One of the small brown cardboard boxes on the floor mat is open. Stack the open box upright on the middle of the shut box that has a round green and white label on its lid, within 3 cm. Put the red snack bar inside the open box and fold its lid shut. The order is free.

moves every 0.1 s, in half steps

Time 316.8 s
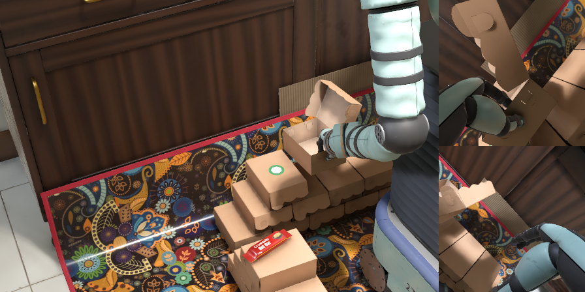C539 R603746602500600500458500591081t513490603i518589604m503590605e683704605 L551786591494598520527521406000t513464604i517456605m501458605e571701506

hold
L491496494
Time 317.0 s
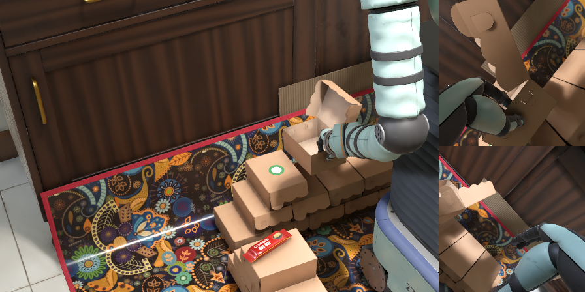C539 R603746602500600500458500591081t513490603i518589604m503590605e683704605 L551786591494598520527521406000t513464604i518456605m501458605e571701506

L475496489503502500500
L453498480504502502500
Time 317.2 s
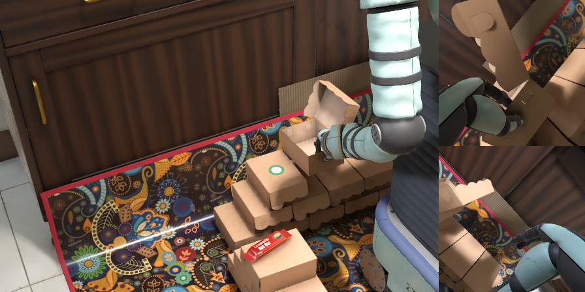C539 R603746602500600500458500591081t513490603i518589604m503590605e683704605 L548786590494598521526522406000t513464604i518456605m501458605e568701504

L434498471505502504500
L424498466508504504500
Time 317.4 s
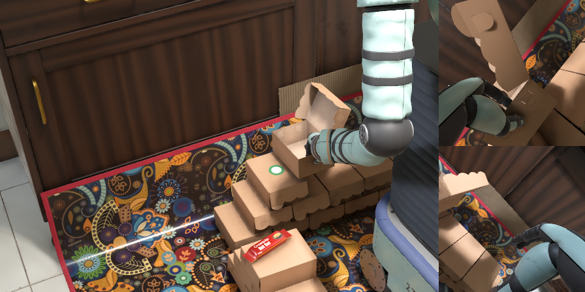C539 R603746602500600500458500591081t513490603i518589604m503590605e683704605 L541786587493597523525524406000t513464604i518456605m501458605e562700502

L421500466508504504500
L433506472505504504500
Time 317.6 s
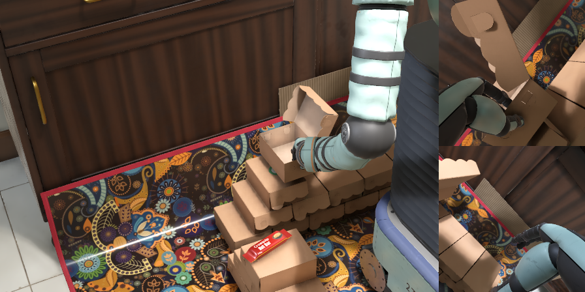C539 R603746602500600500458500591081t513490603i518589604m503590605e683704605 L532786583492596526523527406000t513464604i518456605m501458605e553699500

L451514481t501484493i499511495m503508495
L476516488501502502500t500494498i500504499m501503499
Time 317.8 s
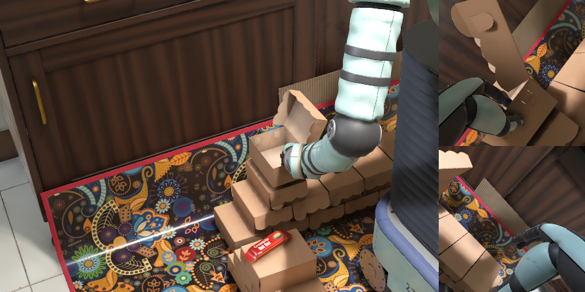C539 R603746602500600500458500591081t513490603i518589604m503590605e684704605 L526788581492596527522528406000t513464604i518456605m502458605e548698501

L494514495t500501500i500499500m499500500
Lt500501500i500499500m498499500
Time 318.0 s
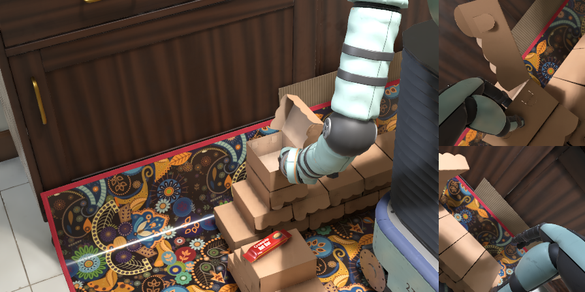C539 R603746602500600500458500591081t513490603i518589604m503590605e684704605 L525790580491596527521528406000t513465604i518454605m502457606e547698502

Lt500502499i500498499m499498499
Li500498499m500497499
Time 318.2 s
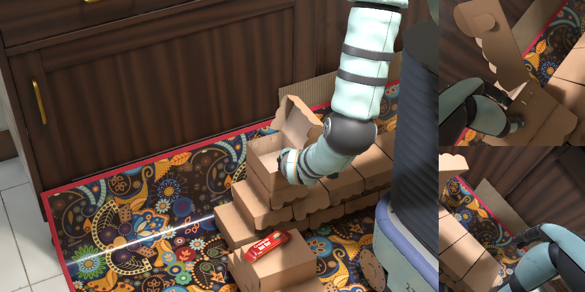C539 R603746602500600500458500591081t513490603i518589604m503590605e683704605 L525790580491596527521528406000t513466604i518453605m501456605e547699503

Lt500506500i500494500m500493500
L500498500t500512501i500488501m500487500
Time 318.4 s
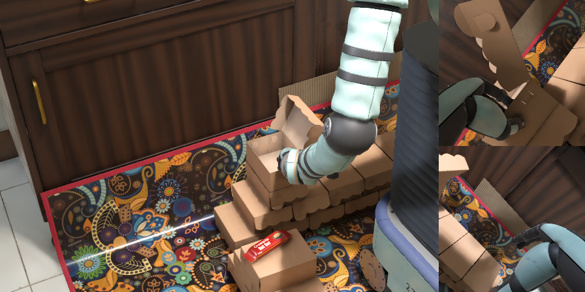C539 R603746602500600500458500591081t513490603i518589604m503590605e683704605 L525790580491596527521528406003t513468603i518451604m501453605e547699503

Li500490501
Li500495500m502493500
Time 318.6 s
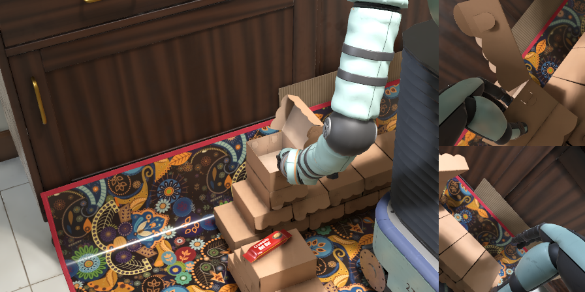C539 R603746602500600500458500591081t513490603i518589604m503590605e683704605 L525791580491596527521528406019t513476604i518443605m501445605e547699503

Lt500501500i500501500m502500500
L502488499t500505500i500497500m502496500
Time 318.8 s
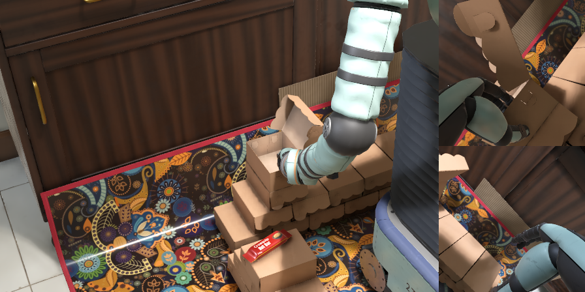C539 R603746602500600500458500591081t513490603i518589604m503590605e683704605 L525791580491596527521528406022t513478604i518443605m502443605e547699503

L502472499t500510500i500491500m501491500
L497454490497496500500t500514500i500487500m501486500
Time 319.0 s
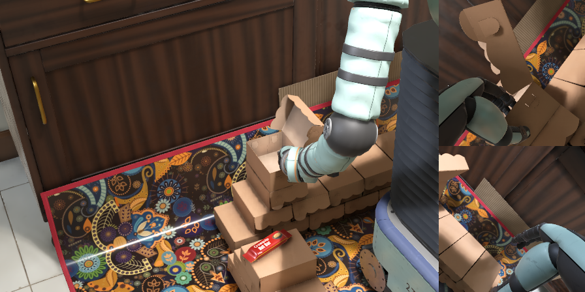C539 R603746602500600500458500591081t513490603i518589604m503590605e683704605 L526788580491596527521528406029t513481604i518440605m503440605e548698501

L492438471493492500500
L486452446486486501500
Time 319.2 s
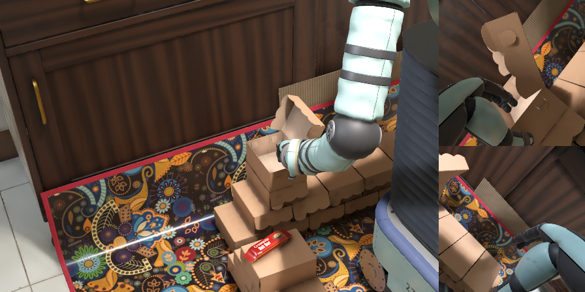C539 R603746602500600500458500591081t513490603i518589604m503590605e683704605 L525782577491597524524525406045t513489604i518432605m504431605e548694494

L480484421480478502500m500498500
L476506409475474503500
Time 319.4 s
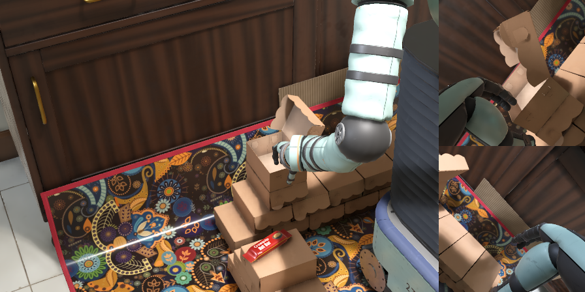C539 R603746602500600500458500591081t513490603i518589604m503590605e684704605 L522780568489598515531518407049t513492604i518430605m504429605e552692489

R500496500 L473512406472474503500
L472512404472476503500
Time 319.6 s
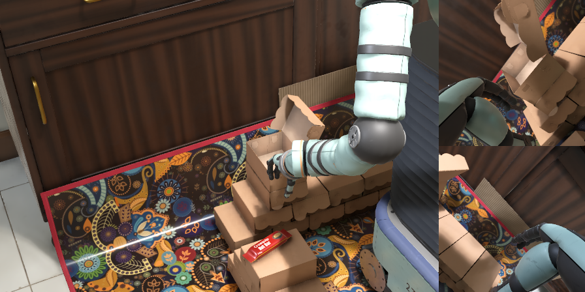C539 R603745602500600500458500591081t513490603i518589604m503590605e683704605 L519781558487599504540509409049t513492604i518430605m504429605e557690486

L474512403472474503500
L475512407472474503500
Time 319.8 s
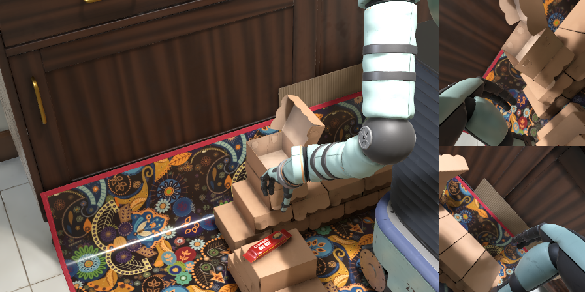C539 R602745602500600500458500591081t513490603i518589604m503590605e683704605 L516783546487599492549500413049t513492604i518430605m504429605e561689484

L474512410474476502500
L480510428478480501500
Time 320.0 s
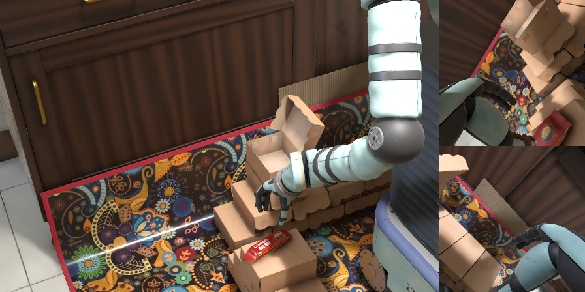C539 R602745602500600500458500591081t513490603i518589604m503590605e683704605 L513784536488597481557492418049t513492604i518430605m504429605e564688484

L488506452484486502500
L493500473
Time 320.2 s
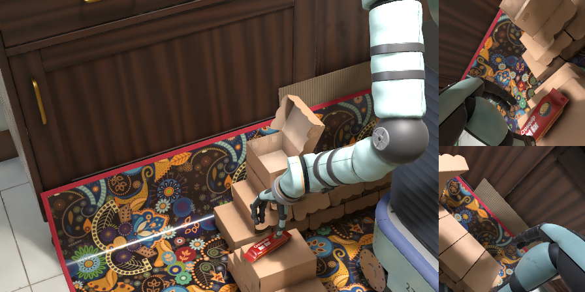C539 R602745602500600500458500591081t513490603i518589604m503590605e683704605 L512785530488596475561487422050t513492604i518430605m504429605e566689484

hold
L500498500498498501500
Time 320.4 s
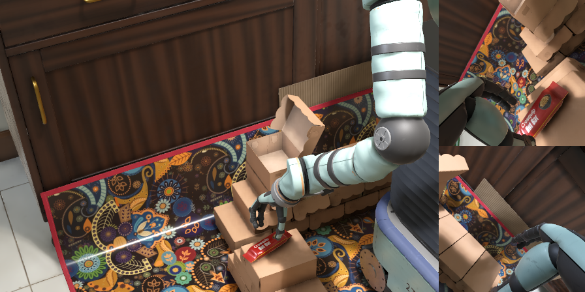C539 R602745602500600500458500591081t513490603i518589604m503590605e683704605 L511785529488596474562486423050t513492604i518430605m504429605e566688484

hold
Lt500499500i500501500
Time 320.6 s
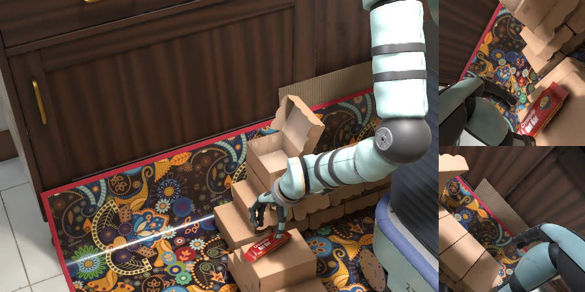C539 R602745602500600500458500591081t513490603i518589604m503590605e683704605 L511785529488596473563486423050t513492604i518430605m504429605e566689484

L502504499t500498500
L502514499t500493500i500504500m500502500
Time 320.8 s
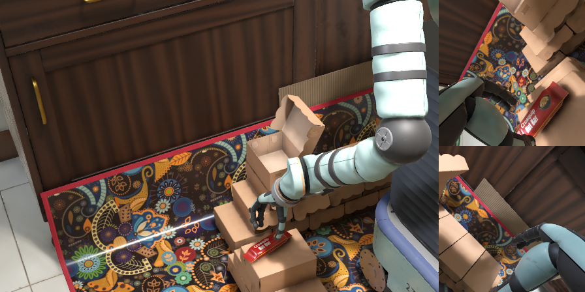C539 R602745602500600500458500591081t513490603i518589604m503590605e683704605 L511786529488596473563486423049t513491604i518431605m504429605e566689485

L500528500t500497500i500502500m500503500
L500540500t500497500i500502500m500501500
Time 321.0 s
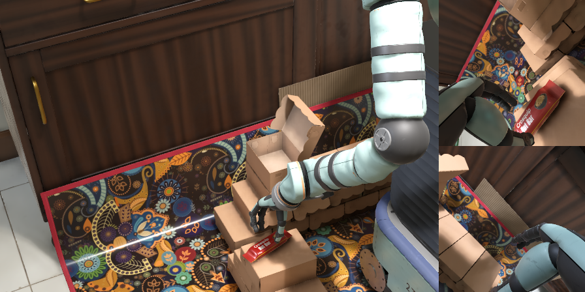C539 R603745602500600500458500591081t513490603i518589604m503590605e683704605 L511789529488596473563486423043t513488604i518433605m504431605e566691487

L500538500t500494500i500505500m500503500
L501528502t500496500m500505500
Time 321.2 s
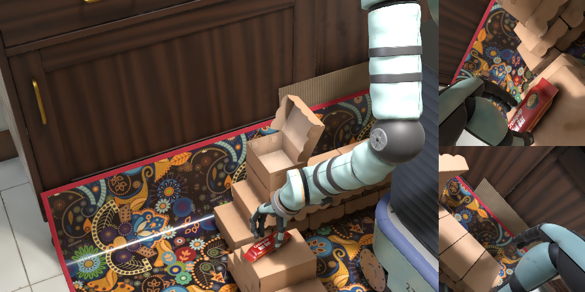C539 R602745602500600500458500591081t513490603i518589604m503590605e683704605 L511794529488596473563486423041t513487604i518434605m504431605e565693490

L501516502t500496500i500505500
Lt500496500i500505500m500505500
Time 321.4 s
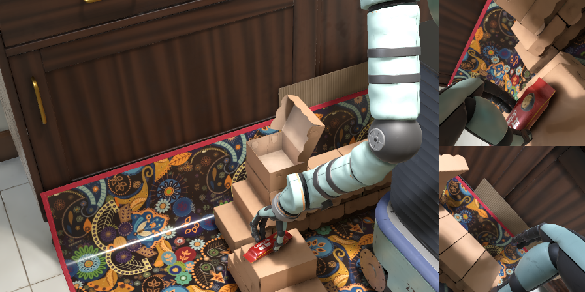C539 R602745602500600500458500591081t513490603i518589604m503590605e683704605 L511797529488596473563486423035t513484604i518437605m504435605e565694492

L500498500i500505500m500505500
Lt500496500i500501500m500505500
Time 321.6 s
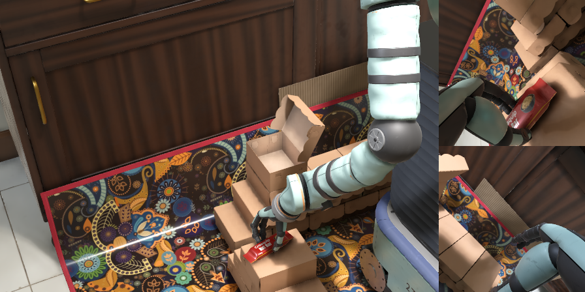C539 R602745602500600500458500591081t513490603i518589604m503590605e683704605 L511797529488596473563486423031t513482605i518439606m504438605e565694492

Lt500501500m500505500
Lt500498500i500502500m499500500
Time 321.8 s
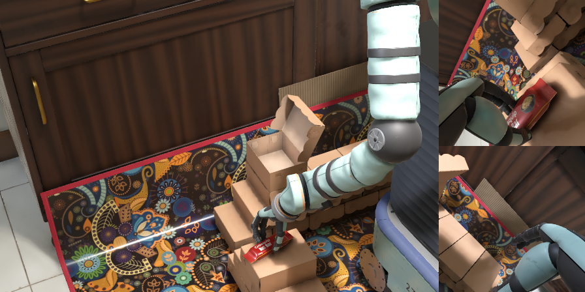C539 R603745602500600500458500591081t513490603i518589604m503590605e683704605 L511797529488596473563486423031t513483605i518439606m504440605e565694492

Lt500494499i499505499m500501499
L500488500t500489498i499507499m500501499
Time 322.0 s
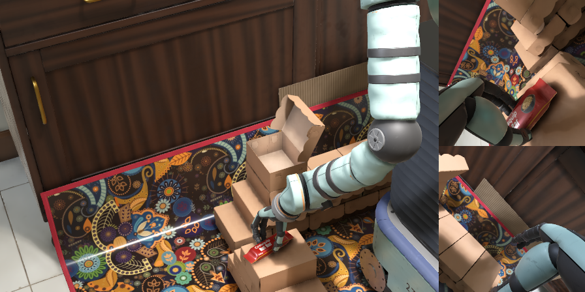C539 R603745602500600500458500591081t513490603i518589604m503590605e683704605 L511797529488596473563486423030t513483605i518440606m503439605e565694492

L500472500t500488497i500508498m500503499
L499454513500512500500t501488497m500504499
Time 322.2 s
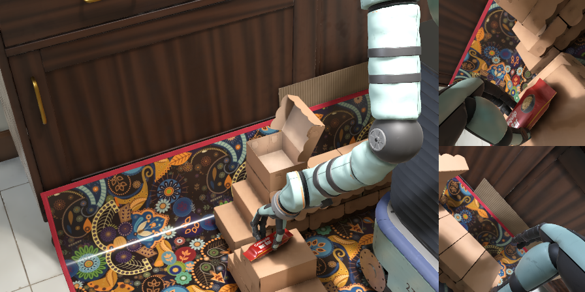C539 R602745602500600500458500591081t513490603i518589604m503590605e683704605 L511794529488596473563486423029t513481604i518440605m503440605e565693490

L499440536500530500500i500509498
L501442556502544499500t501489498
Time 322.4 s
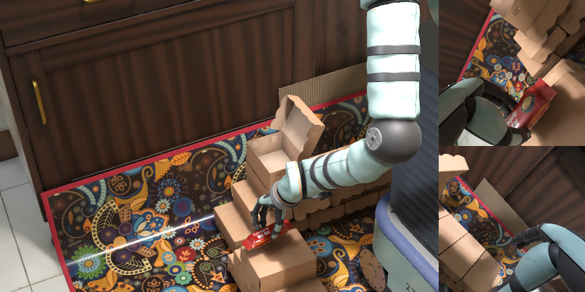C539 R602745602500600500458500591081t513490603i518589604m503590605e683704605 L511788533485595474554486417028t513481604i518440605m503440605e562690485

L503456569502554499500
L504464574500558500500
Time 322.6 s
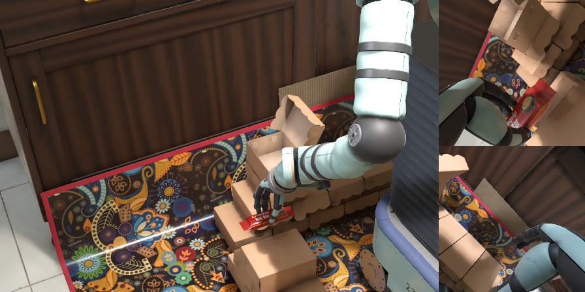C539 R602745602500600500458500591081t513490603i518589604m503590605e683704605 L511783541481596478536486408028t513481604i518441605m503440605e552686483

L502464575500560500500e377468510
L501466576502562499500
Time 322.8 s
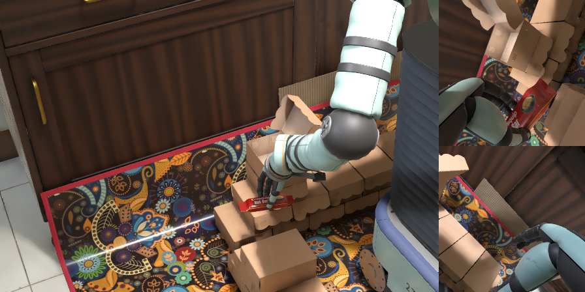C539 R602745602500600500458500591081t513490603i518589604m503590605e683704605 L511779549476595482514486402028t513481604i518441605m503440605e540683483

L501472576502562499500
L500478579500560497500
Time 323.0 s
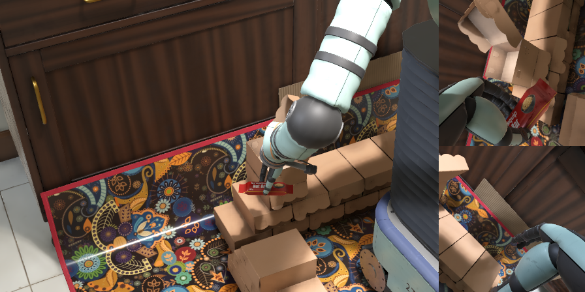C539 R602745602500600500458500591081t513490603i518589604m503590605e683703605 L511776558472595489491486401028t513481604i518441605m503440605e526680488

L499484580499560498500
L499490580500560500500
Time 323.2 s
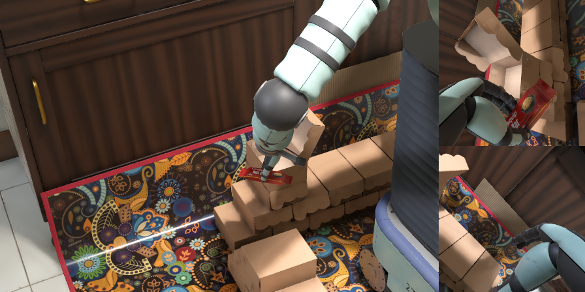C539 R602745602500600500458500591081t513490603i518589604m503590605e683703605 L512775567471596495469486406028t513481604i518441605m503440605e513676498

L499494580502560499500
L499496580500560497500
